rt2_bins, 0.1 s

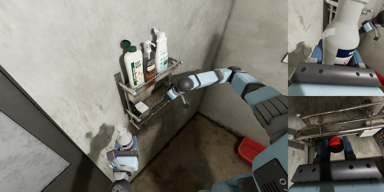R 396 -566 1294, 38 -38 -84, 69 72 -1, 33. L 601 -231 1379, 1 -100 0, -100 -1 0, 54. Camera 486 16 1867, 8 -72 -69, -100 -3 -8

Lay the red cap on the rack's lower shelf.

0 134 119 123 128 128 128 255 128 128 128 128 128 128 135
